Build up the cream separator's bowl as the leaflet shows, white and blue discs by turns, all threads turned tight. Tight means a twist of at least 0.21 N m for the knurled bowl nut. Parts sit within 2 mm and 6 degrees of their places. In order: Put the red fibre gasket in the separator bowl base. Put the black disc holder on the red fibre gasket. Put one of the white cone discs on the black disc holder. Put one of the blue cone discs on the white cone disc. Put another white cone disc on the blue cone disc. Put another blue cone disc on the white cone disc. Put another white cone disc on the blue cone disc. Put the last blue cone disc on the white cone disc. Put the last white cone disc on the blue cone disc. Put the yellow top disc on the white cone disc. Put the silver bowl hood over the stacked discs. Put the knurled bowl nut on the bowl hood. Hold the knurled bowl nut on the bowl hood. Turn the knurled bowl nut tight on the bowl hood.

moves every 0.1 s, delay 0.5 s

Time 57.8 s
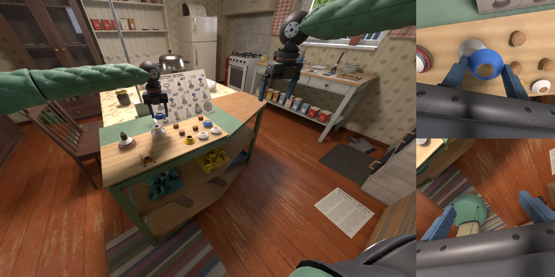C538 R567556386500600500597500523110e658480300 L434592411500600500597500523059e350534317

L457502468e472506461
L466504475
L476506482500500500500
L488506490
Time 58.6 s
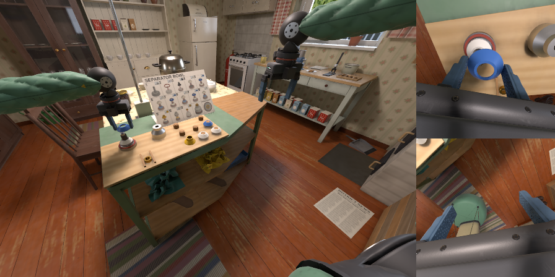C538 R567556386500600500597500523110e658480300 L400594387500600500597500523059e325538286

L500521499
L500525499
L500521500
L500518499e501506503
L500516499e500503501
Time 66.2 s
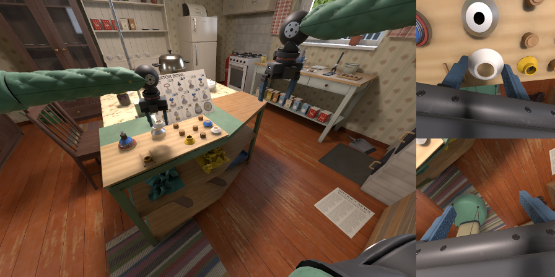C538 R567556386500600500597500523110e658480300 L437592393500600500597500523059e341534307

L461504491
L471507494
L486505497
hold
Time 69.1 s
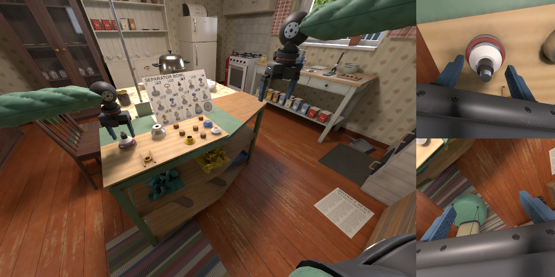C538 R567556386500600500597500523110e658480300 L400601386500600500597500523072e324541285

L550501523
L552502522
L550502522e536498538
L550502523e539496537
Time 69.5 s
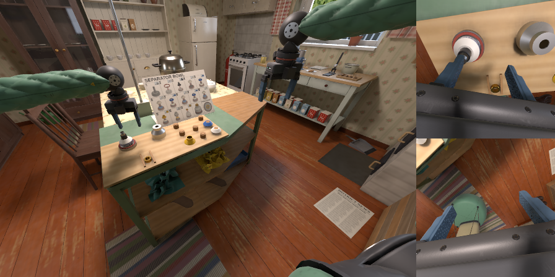C538 R567556386500600500597500523110e658479300 L415592393500600500597500523072e333535298

L551502524
L549502523
L549502523
L550502523
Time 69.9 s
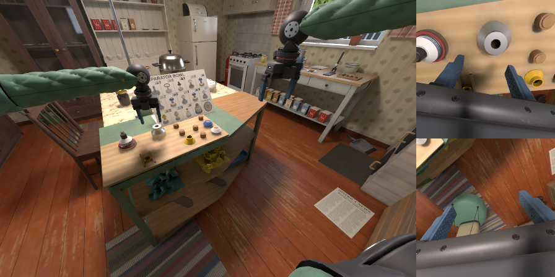C538 R567556386500600500597500523110e658479300 L436593403500600499597500523072e347534314

L550502523e547500529
L549502523
L550502523
L549503522
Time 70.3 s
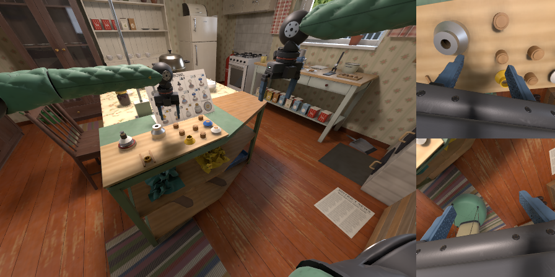C538 R567556386500600500597500523110e657479300 L458593414500600499597500523072e365534329

L548506522
L546514521
L537522517
L520526509
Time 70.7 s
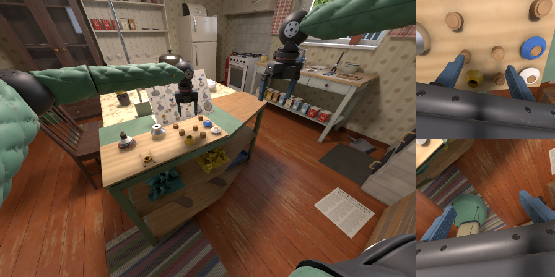C538 R567556385500600500597500523110e657479300 L480594424500600499597500523072e385534341

L507522504
L501511500
hold
L499500499501500500500
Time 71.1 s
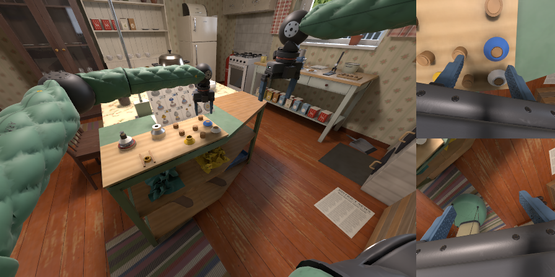C538 R567556385500600500597500523110e657479300 L498600433500600499597500523072e405539349

hold
L499506499
L499515499
L499522499
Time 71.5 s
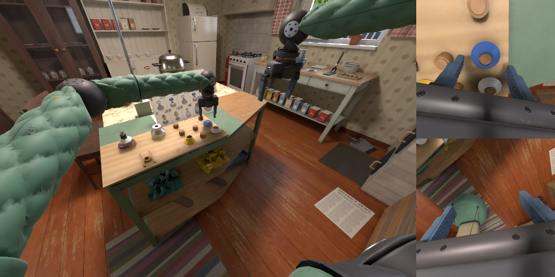C538 R567556385500600500597500523110e657479300 L501605434500600500597500523072e407542350

L500522499e505509502
L500517498e504509502
L500507499e502505500
hold
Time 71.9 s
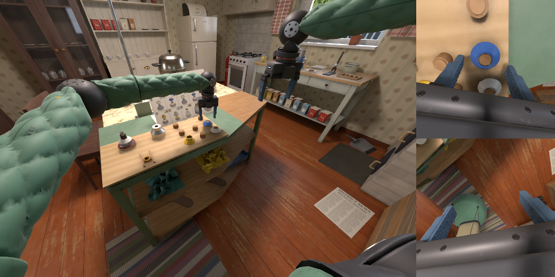C538 R567556385500600500597500523110e657479300 L501608435500600500597500523072e407543350

hold
hold
L499500499500500500483
hold
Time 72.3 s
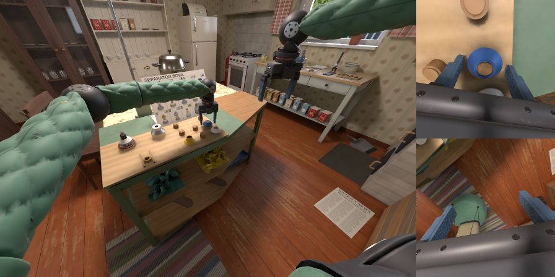C538 R567556385500600500597500523110e657479300 L501616435500600500597500523072e407547350

hold
hold
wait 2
L499492499500500500494
L499478498
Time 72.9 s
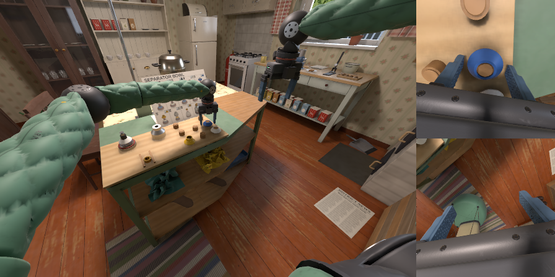C538 R567556385500600500597500523110e657479300 L501616435500600500597500523059e407546350

L496464497
L491456494
L479456489
L466467483
L456481479
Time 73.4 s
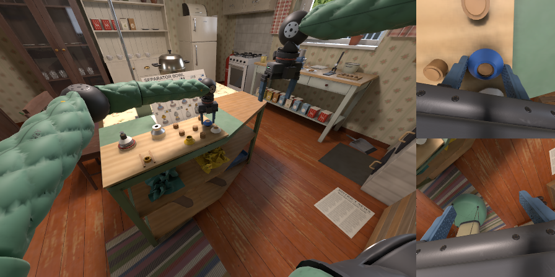C538 R567556385500600500597500523110e657479300 L501611434500600500597500523059e407544350

L452492476
L450498475e454497479
L450500475e455497477
L451500476
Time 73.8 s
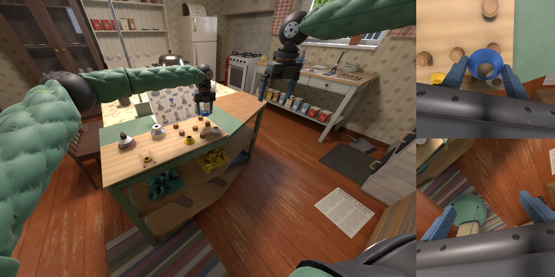C538 R567556385500600500597500523110e657479300 L492594430500600501597500523059e397535346

L449501475
L449501475
L449501475
L450501475e461501469
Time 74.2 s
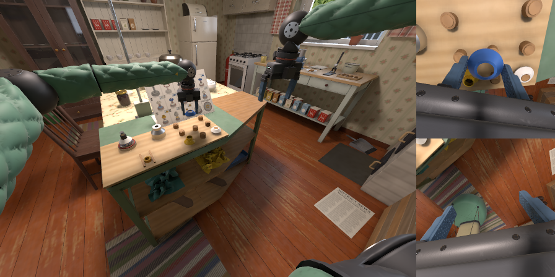C538 R567556385500600500597500523110e657479300 L472592421500600501597500523059e377533337

L449501475e463500468
L450500476e465501467
L451500476
L451500476
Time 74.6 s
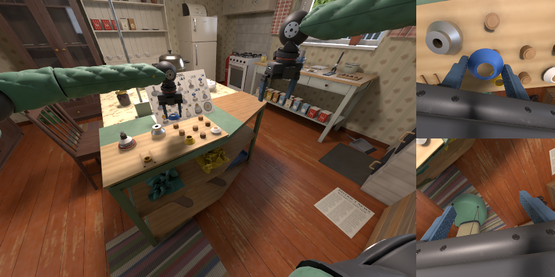C538 R567556386500600500597500523110e658479300 L451592411500600501597500523059e358534324

L450500475
L450501475e470504462
L450501475e472503461
L455502478e477505466
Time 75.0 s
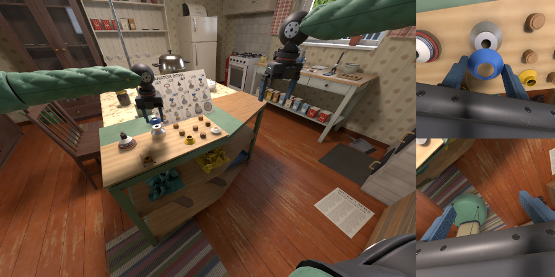C538 R567556386500600500597500523110e658480300 L430592400500600500597500523059e342534309

L467506483e484508476
L479507490e491505486
hold
hold
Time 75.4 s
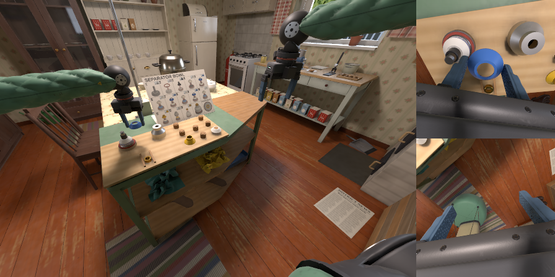C538 R567556386500600500597500523110e658480300 L409592390500600500597500523059e329536292

L500500499
hold
L500507499
L500519499
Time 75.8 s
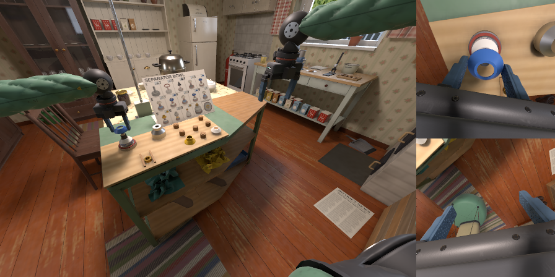C538 R567556386500600500597500523110e658480300 L399594386500600500597500523059e324538285

L500527499
L500524499
L500520499
L500517499
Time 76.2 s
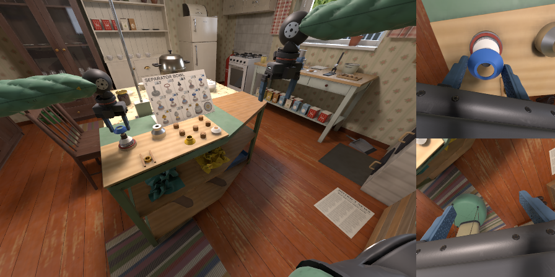C538 R567556386500600500597500523110e658480300 L399595386500600500597500523059e324538285

L500513499
hold
hold
hold
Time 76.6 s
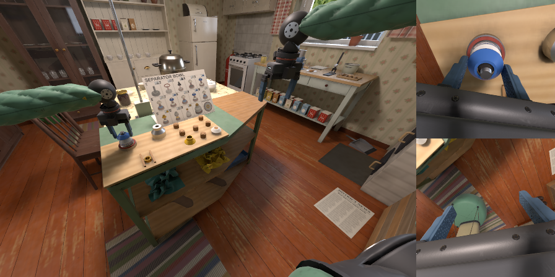C538 R567556386500600500597500523110e658479300 L399605386500600500597500523059e324543285

L500500499501500500513
hold
L500500499500500500500
hold
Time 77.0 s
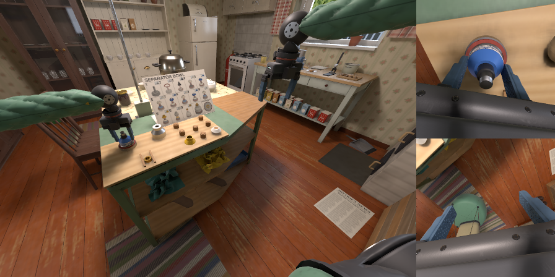C538 R567556386500600500597500523110e658480300 L399608386500600500597500523059e324544285

hold
hold
L500493499
L500480499e502488501
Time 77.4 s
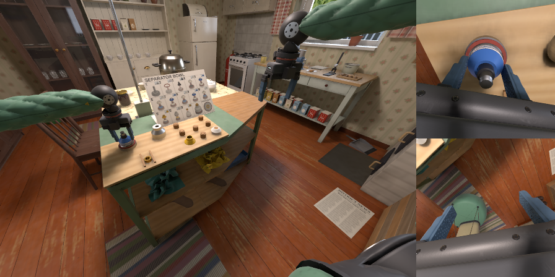C538 R567556386500600500597500523110e658480300 L399608386500600501597500523072e324544285

L504468500
L511462502
L524468505
L539484510
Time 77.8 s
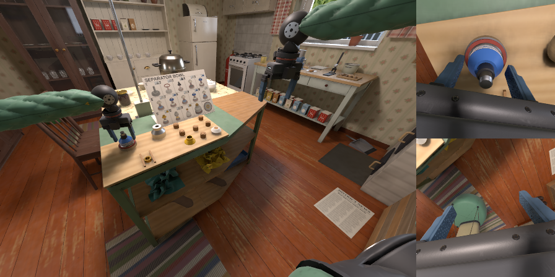C538 R567556386500600500597500523110e658479300 L399607386500600500597500523072e324544285

L549497513e525494537
L552502514e528492538
L552502513
L552502512
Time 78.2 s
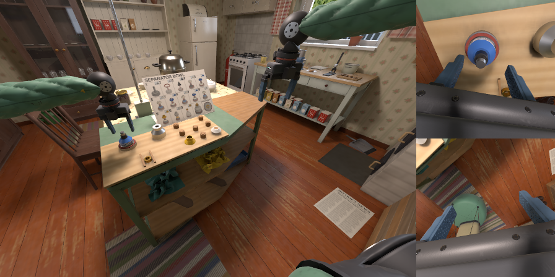C538 R567556386500600500597500523110e658480300 L404593387500600501597500523072e326537288

L551501512
L552502513e535497536
L551502513
L551502513
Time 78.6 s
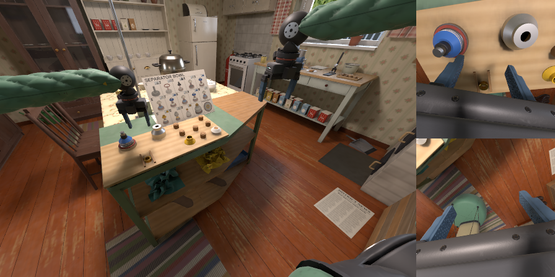C538 R567556386500600500597500523110e658479300 L426592393500600500597500523072e337534303

L550502513
L551502513e540500531
L550502513e542497529
L550502513
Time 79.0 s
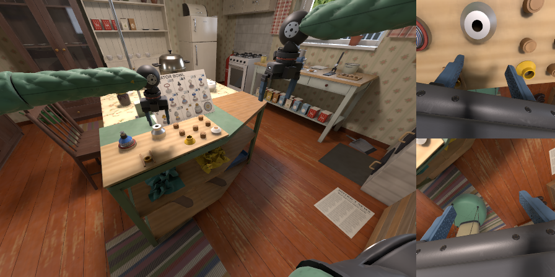C538 R567556386500600500597500523110e658479300 L448593399500600500597500523072e351533318

L550502513
L551501513
L551502512
L550503512
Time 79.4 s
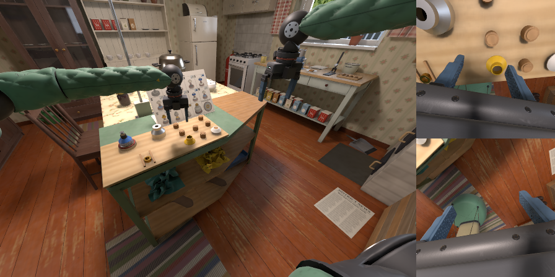C538 R567556386500600500597500523110e657479300 L470594405500600500597500523072e368532331

L549508512e548506520
L547515512e547509518
L535521509e536511513
L521525505
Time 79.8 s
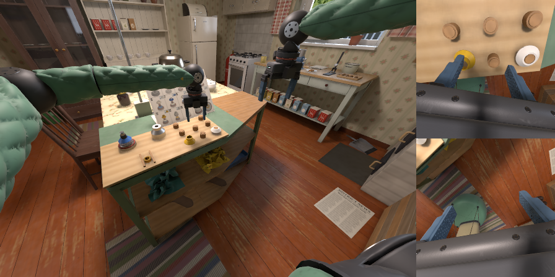C538 R567556386500600500597500523110e657479300 L491594411500600500597500523072e386533341

L507520501
L500510499
L499502499
hold
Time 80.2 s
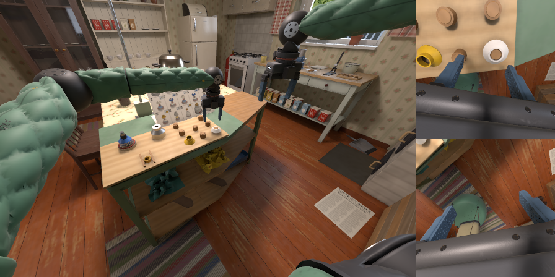C538 R567556385500600500597500523110e657479300 L510600416500600500597501523072e404536348

hold
L500510499
L499520499
L499525499
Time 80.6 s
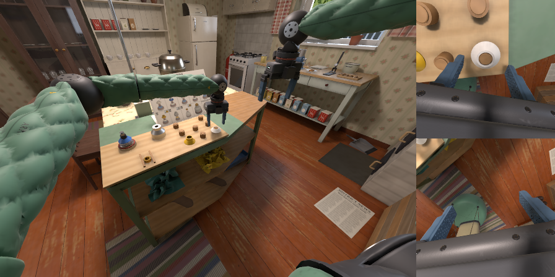C538 R567556385500600500597500523110e657479300 L512606417500600500597500523072e406539349

L499520499
L500512499
hold
hold
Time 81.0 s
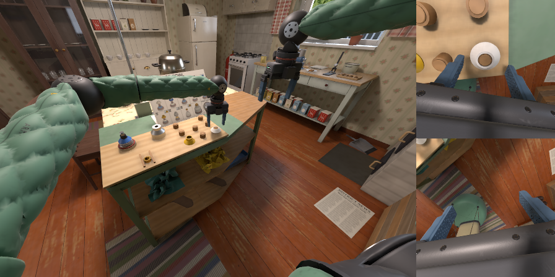C538 R567556385500600500597500523110e657479300 L512610417500600500597500523072e406541350

hold
L499500499500500500483
hold
hold
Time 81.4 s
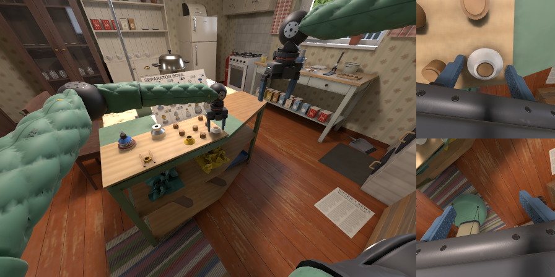C538 R567556385500600500597500523110e657479300 L512615417500600500597500523072e407544350

hold
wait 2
L499492499500500500494
L499478499
L495463497
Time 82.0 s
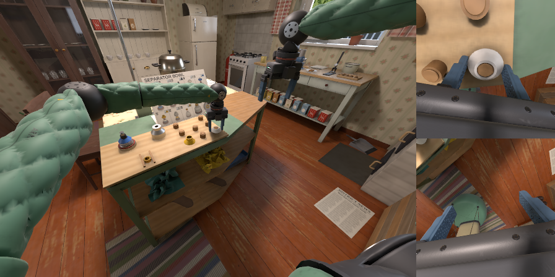C538 R567556385500600500597500523110e657479300 L512615417500600500597500523059e407544350

L488453495
L476456492
L461468489
L450482486e458490483
L446492485e454495480
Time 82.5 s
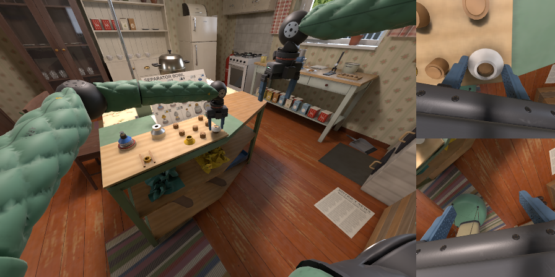C538 R567556385500600500597500523110e657479300 L512609417500600500597500523059e406540349

L445498484e453498478
L445501483
L445501484
L445501484
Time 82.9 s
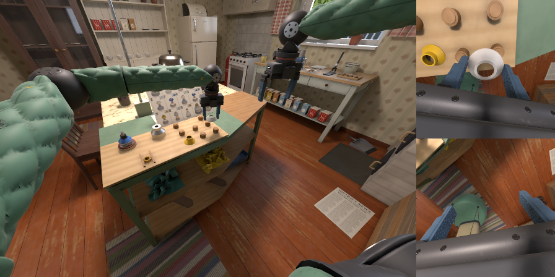C538 R567556385500600500597500523110e657479300 L500593414500600501597500523059e392532343

L444500484
L445500484e460503471
L446500484e462500469
L445500484e463503468
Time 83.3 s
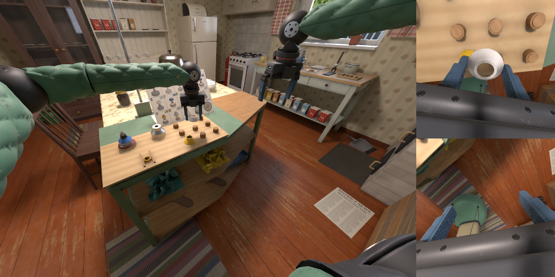C538 R567556386500600500597500523110e657479300 L477592407500600501597500523059e371532333

L445501484e464506467
L446501485e467505467
L445501484e469505466
L445500484e470504464
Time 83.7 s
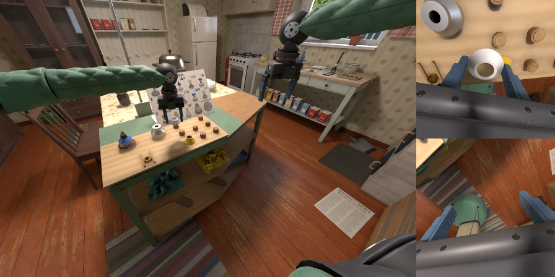C538 R567556386500600500597500523110e658480300 L454592401500600500597500523059e353533320

L445500484e472505464
L445500484e474506464
L452503486e479506469
L462506489e484505475
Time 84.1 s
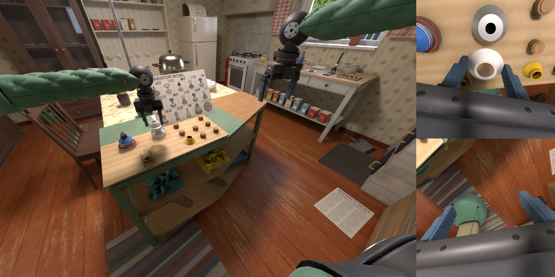C538 R567556386500600500597500523110e658480300 L430592394500600500597500523059e338535304

L478506493e491504486
L491504497
hold
hold
